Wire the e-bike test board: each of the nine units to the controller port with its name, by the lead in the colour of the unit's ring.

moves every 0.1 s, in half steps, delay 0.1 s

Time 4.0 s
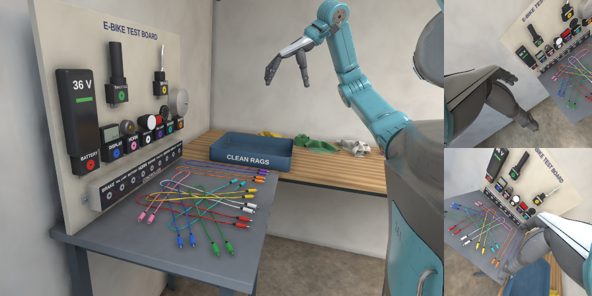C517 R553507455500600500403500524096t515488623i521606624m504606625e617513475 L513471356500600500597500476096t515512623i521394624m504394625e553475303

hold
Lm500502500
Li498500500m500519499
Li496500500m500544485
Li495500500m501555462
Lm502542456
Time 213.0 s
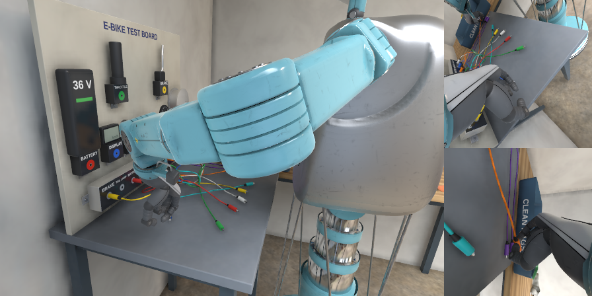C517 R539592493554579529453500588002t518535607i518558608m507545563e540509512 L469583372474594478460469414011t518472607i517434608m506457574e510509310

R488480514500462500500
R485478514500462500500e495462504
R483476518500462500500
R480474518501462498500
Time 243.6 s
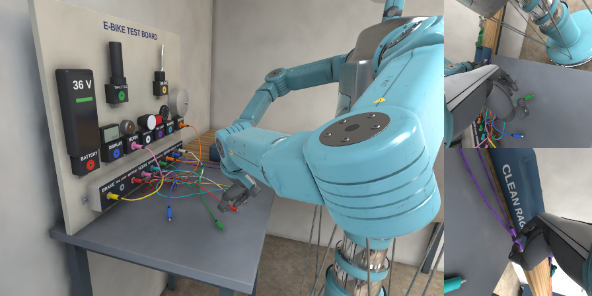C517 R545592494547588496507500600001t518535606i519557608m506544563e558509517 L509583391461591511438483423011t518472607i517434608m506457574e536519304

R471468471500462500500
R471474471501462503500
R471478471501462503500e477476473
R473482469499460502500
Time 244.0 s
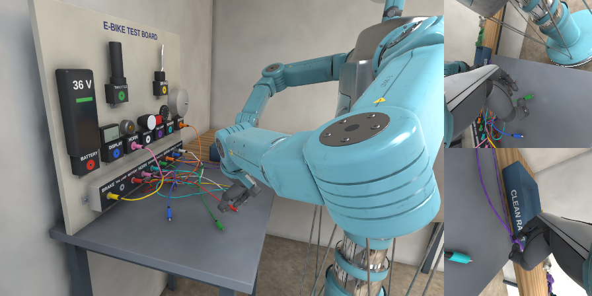C517 R538586488545589510479500598001t518535606i519557608m506544563e554505511 L509583391461591511438483423011t518472607i517434608m506457574e536519304

R471484471499460502500
R471490471499462502500
R471492471499462502500
R473494469499462502500
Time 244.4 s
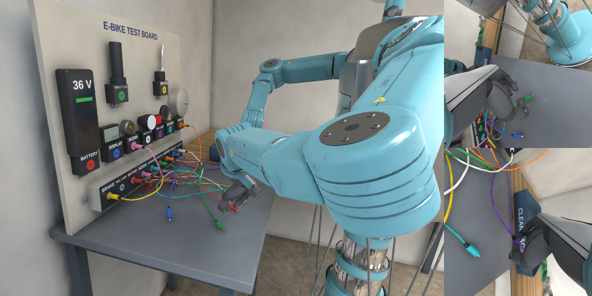C517 R532583482540589522452500587001t518535606i519557608m506544563e550502506 L509583391461591511438483423011t518472607i517434608m506457574e536519304

R471494471499462502500
R471494471499462502500
R471494471499462502500e489484480
R471494471499462502500e489480480
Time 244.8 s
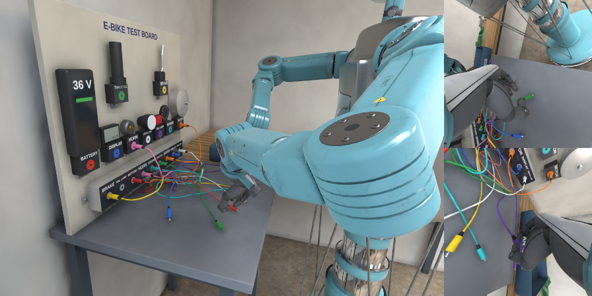C517 R526582477531590532429500570001t518535606i519557608m506544563e548499502 L509583391461591511438483423011t518472607i517434608m506457574e536519304

R471494471499462502500e491484484
R471494471497462501500e499500497
R471496471497462501500e502508504
R471496471499462502500e504514508
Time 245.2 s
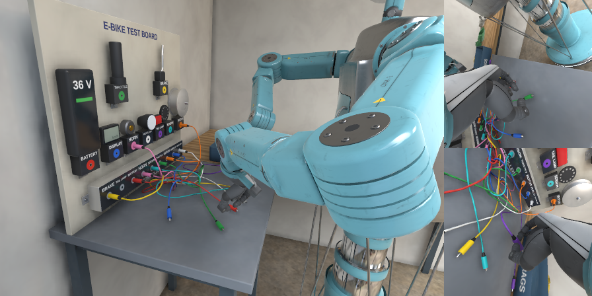C517 R519581471521590538412500548001t518535606i519557608m506544563e547498500 L509583391461591511438483423011t518472607i517434608m506457574e536519304

R471496471499460502500e504512508
R471494471497460501500t500509495m500501500e507514512
R471494471497462501500e507512512
R471494471497462501500e508516513
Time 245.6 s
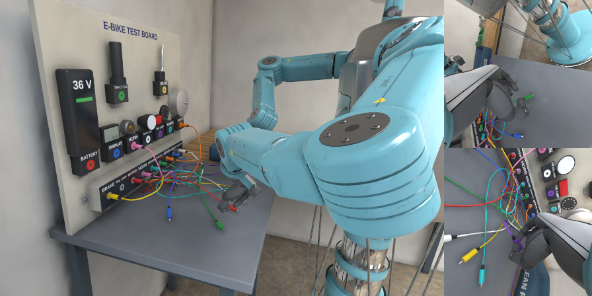C517 R512580464509591541402500521001t518535606i519557608m506545563e548501502 L509583391461591511438483423011t518472607i517434608m506457574e536519304

R471494471497462501500e507508512
R471496471497462501500
R471494471499460502500
R471494471499460502500
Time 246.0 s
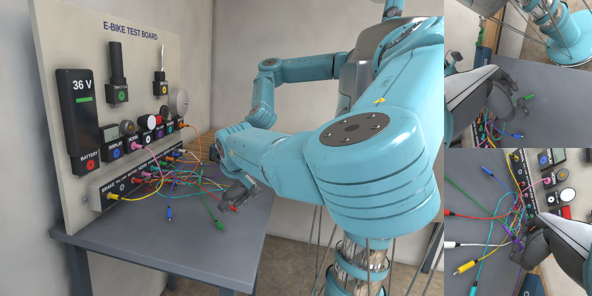C517 R506578458496591541400500492001t518535606i519557608m506545563e549501504 L509583391461591511438483423011t518472607i517434608m506457574e536519304

R471494471497462501500
R471494471498462499500
R471494471498462499500
R470494470497462501500e498482499
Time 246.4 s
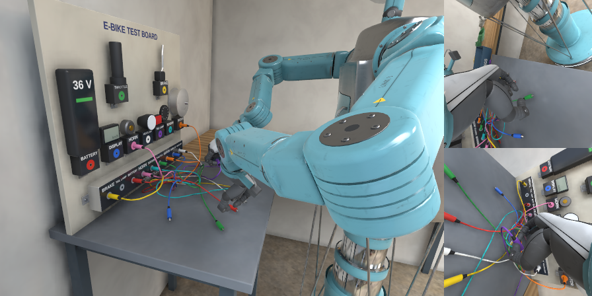C517 R499577452485591538407500464001t518535606i519557608m506545563e549498504 L509583391461591511438483423011t518472607i517434608m506457574e536519304

R470494470497462501500
R471496471498462499500
R471496471497460498500e501498503
R471494471497460498500t501509496i501490493e502504504
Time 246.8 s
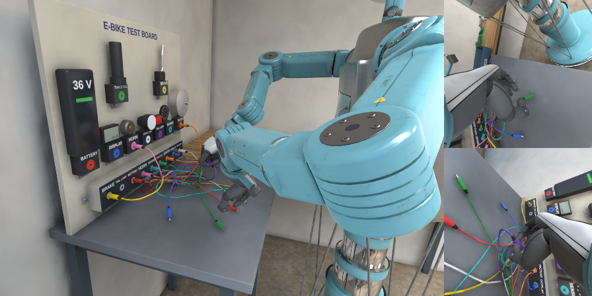C517 R492576445476592531421500439001t518535606i519557608m506545563e548496504 L509583391461591511438483423011t518472607i517434608m506457574e536519304

R471494471498462499500t501510495i502489492e498500496
R471494471498462499500t502513494i503487491e495500489
R471494471498462499500t501510495i501489492e493498486
R475494473498466499500t502512494i499487491e492496483
